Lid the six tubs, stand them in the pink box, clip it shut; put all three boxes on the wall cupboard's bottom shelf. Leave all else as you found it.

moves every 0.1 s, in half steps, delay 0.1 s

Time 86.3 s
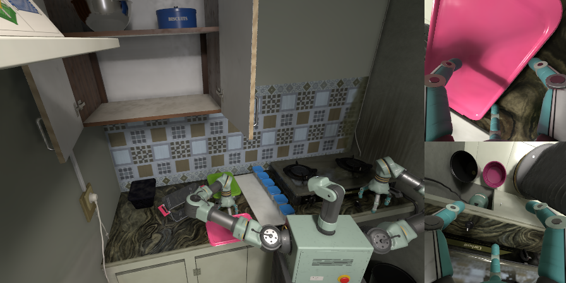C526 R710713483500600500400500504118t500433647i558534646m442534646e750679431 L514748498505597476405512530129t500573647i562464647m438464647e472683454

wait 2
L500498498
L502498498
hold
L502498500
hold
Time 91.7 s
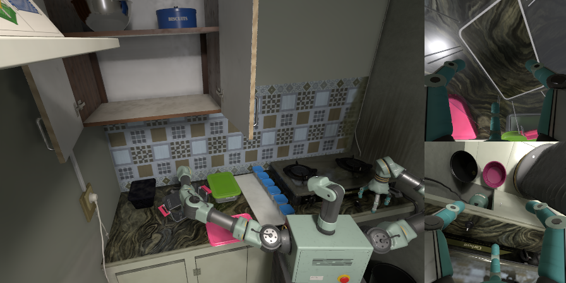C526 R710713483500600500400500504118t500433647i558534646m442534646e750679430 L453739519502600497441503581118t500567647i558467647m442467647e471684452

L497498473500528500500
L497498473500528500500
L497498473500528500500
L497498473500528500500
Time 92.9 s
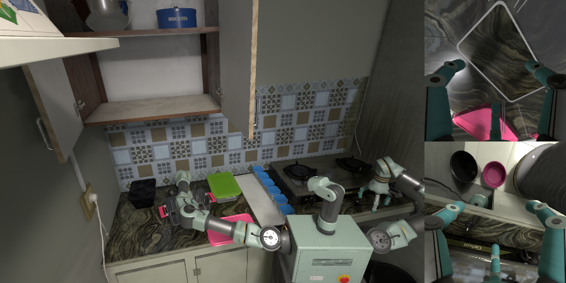C526 R710713483500600500400500504118t500433647i558534646m442534646e750679431 L452739508501600497478503597118t500567647i558467647m442467647e466687442

L501496496
hold
hold
L499490504503476507500
L496484509508452514500
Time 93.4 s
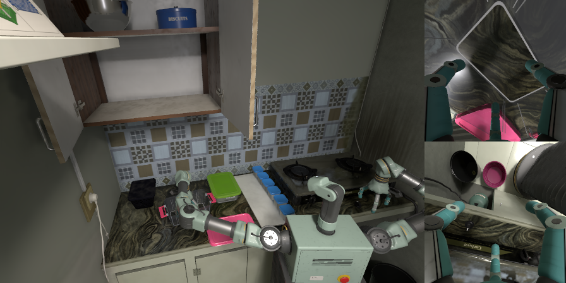C526 R710713483500600500400500504118t500433647i558534646m442534646e750679431 L451739508501600497479503598118t500567647i558467647m442467647e466687441

L493478515510432520500
L485478515512424523500
L466482508512428523500
L444488497512436523500
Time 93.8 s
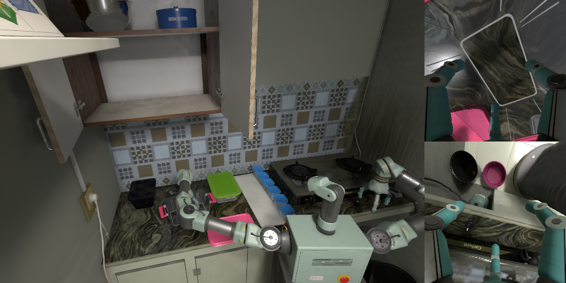C526 R710713483500600500400500504118t500433647i558534646m442534646e750679431 L450737510493600500453497588118t500567647i558467647m442467647e466687441

L423494485510446522500
L414500479510452520500
L423500477507466516500
L435500479504482509500
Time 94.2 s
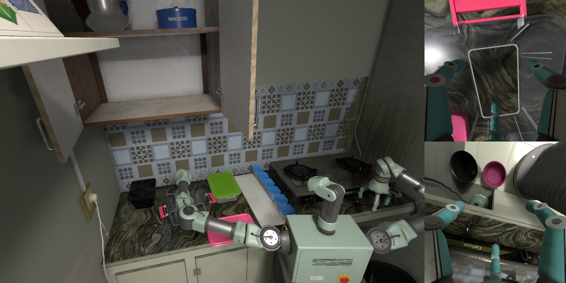C526 R710713483500600500400500504118t500433647i558534646m442534646e750679431 L440736509481598501429486569118t500567647i558467647m442467647e466688440

L441498488499502504500
L443496501498516502500
L441496509494524501500i500500499
L444498514494528501500
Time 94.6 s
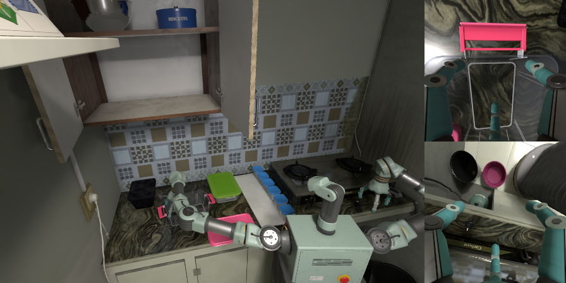C526 R710713483500600500400500504118t500433647i558534646m442534646e750679431 L430737507478598501426483565118t500567647i558467647m442467647e466689441

L457498510496522501500
Li501500500
hold
hold
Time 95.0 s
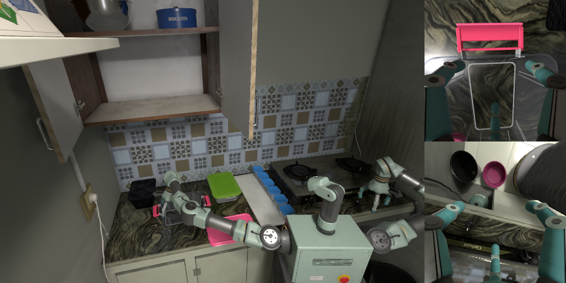C526 R710713483500600500400500504118t500433647i558534646m442534646e750679431 L423737509478598501434485574117t500567647i557467646m442467647e468687446

hold
hold
L512488500
L524474503e502484500
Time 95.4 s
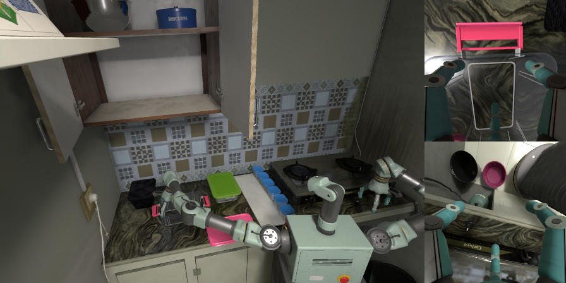C526 R710713483500600500400500504118t500433647i558534646m442534646e750679431 L422737509478597501435484574118t500567647i558467647m442467647e468687446

L530442504
L532412504t500496500i496502500m503502500
L537390507t500495500m508505500
L546390513502502500500i495503500m504502500
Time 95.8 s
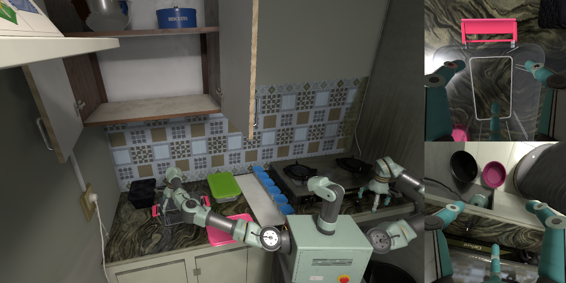C526 R710713483500600500400500504118t500433647i558534646m442534646e750679431 L426729510478597502435484574114t500565647i556468647m443467647e468684446

L572416528506506501500i495503500m504502500
L597448544510508502500t500498500m503501500
L619476556512512502500t500498500i497502500
L630490562512512502500t500497500m502501500
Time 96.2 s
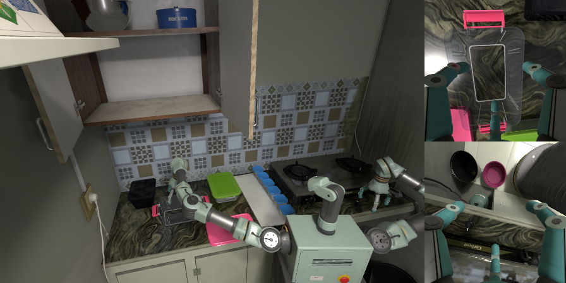C526 R710713483500600500400500504118t500433647i558534646m442534646e750679431 L437717515477597505437481576104t500561647i551471646m449470647e470678447

L636498565514514503500t500501500i498501500
L638500566514514503500t500490500i486508499m514508499
L638502566514514503500t500498500i500500501m500501500
L636502565514514501500t500499500i503498500m497499500
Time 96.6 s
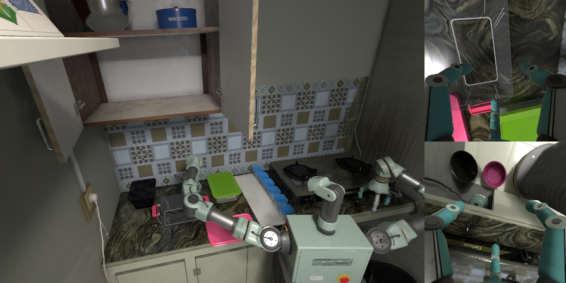C526 R710713483500600500400500504118t500433647i558534646m442534646e750679431 L457717526475596513443475578089t500556647i544475646m456474647e471677449

L636500565514514501500
L636500565514514501500m497498500
L638500566514514501500e537484560
L636502565514514501500
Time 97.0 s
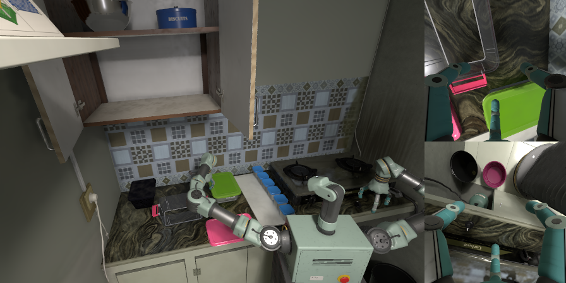C526 R710713483500600500400500504118t500433647i558534646m442534646e750679431 L477717537476595522449469580099t500557647i550471647m450472647e474676456

L636502565514514501500
L636502565516514503500
L636502565514514503500
L636502565516514503500
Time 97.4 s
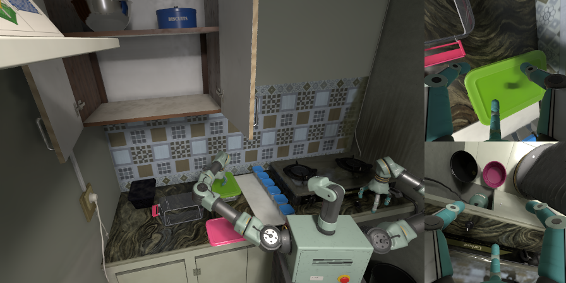C526 R710713483500600500400500504118t500433647i558534646m442534646e750679431 L497717547476592530456462581099t500557647i550471646m450471647e480674465

L636502567514514501500
L636502565514514501500
L636502567514514501500
L636500565516514503500
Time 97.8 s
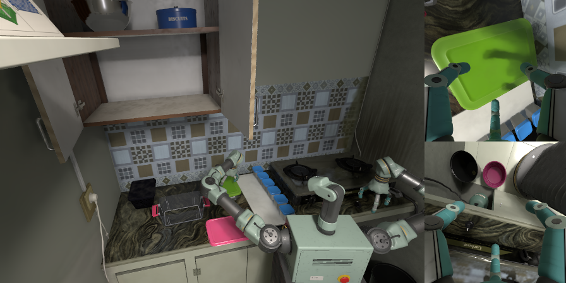C526 R710713483500600500400500504118t500433647i558534646m442534646e750679431 L518718558477590538462456581099t500557647i550471646m450471647e490673477

L636500567516514503500
L636502565516514503500
L634502567514514501500
L634502567514514501500
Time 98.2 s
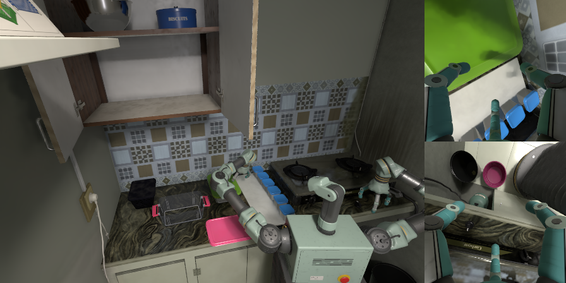C526 R710713483500600500400500504118t500433647i558534646m442534646e750679430 L539718569479586546469449580099t500557647i550471646m450471647e502673488

L634502567514514501500
L634502565516514503500
L634500565516514503500
L632502565516514503500
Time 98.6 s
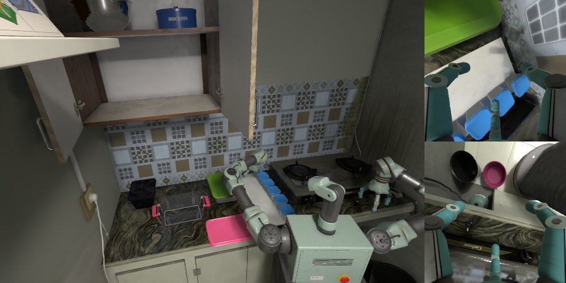C526 R710713483500600500400500504118t500433647i558534646m442534646e750680430 L559719580481582554475443578099t500557647i550471646m450471647e518674497

L621502558514512503500
L606504551512510500500
L580504538510508500500
L558502528
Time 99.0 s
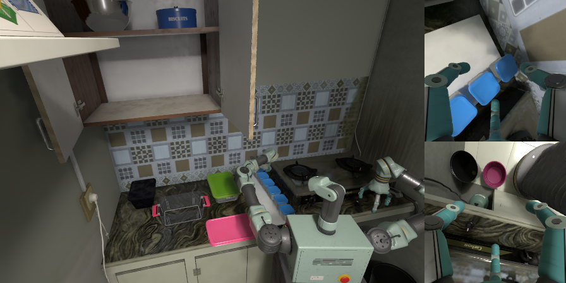C526 R711713483500600500400500504118t500433647i558534646m442534646e750680430 L578720590484578560480438576099t500557647i550471646m450471647e536677504

L532500514504504501500
L515498507
hold
hold
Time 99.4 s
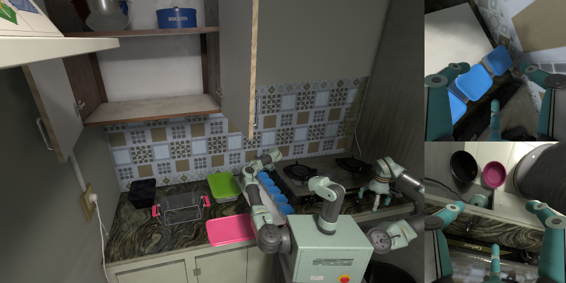C526 R710713483500600500400500504118t500433647i558534646m442534646e750679430 L584720593485577562482436575099t500557647i550471646m450471647e543678505

hold
hold
hold
L496496497
L494496497
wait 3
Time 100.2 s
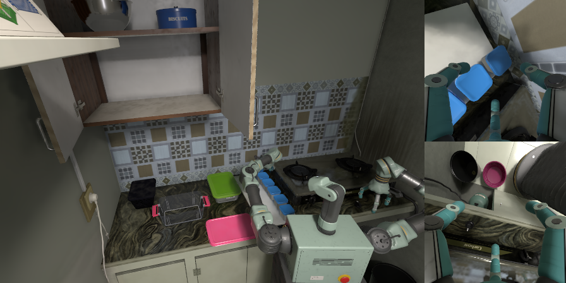C526 R710713483500600500400500504118t500433647i558534646m442534646e750679430 L583720593485577562482436575099t500557647i550471646m450471647e543678505

hold
L496530497
L496560497t500495500i496502500m503502500
L496572497t500494500i495503500m504502500
L496560497
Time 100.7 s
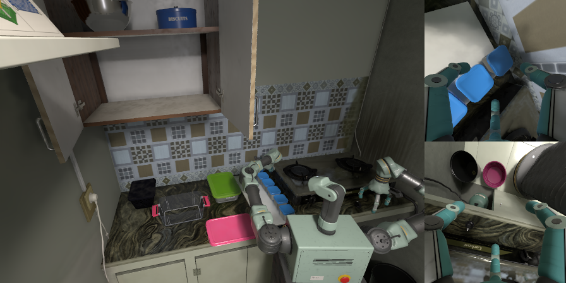C526 R711713483500600500400500504118t500433647i558534646m442534646e750679430 L583723593485577562482436575098t500557647i549471646m451472647e543680506

L498534498i495503500m504502500
L499518496m504502500
Lt500499500
L499498496t500496500i494503500m505503500
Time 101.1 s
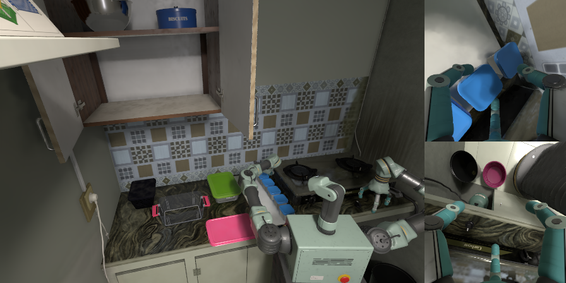C526 R710713483500600500400500504118t500433647i558534646m442534646e750679430 L583731593485577562482436575087t500552647i544475646m455474647e542685506

L498484498t500483498i478512496m522512496
L498464498t500470493i463521487m537521487
L498424498t500503500i500497500m501498500
L496388497i503494501m499494501
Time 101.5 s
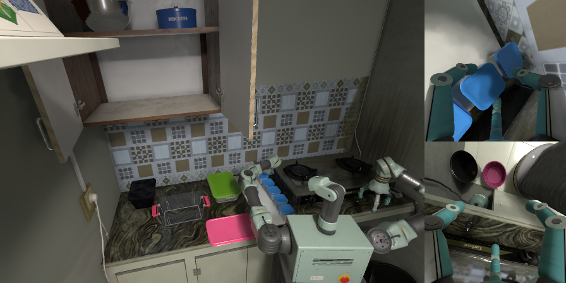C526 R710713483500600500400500504118t500433647i558534646m442534646e750679430 L583730593485577562482436575067t500535645i541484646m458483646e542684506

L493364495t500518503i503490501m499491501
L485360491i500493500m501494500
L465380481500500498500i498494500m502495499
L443406470503500496500i498495500
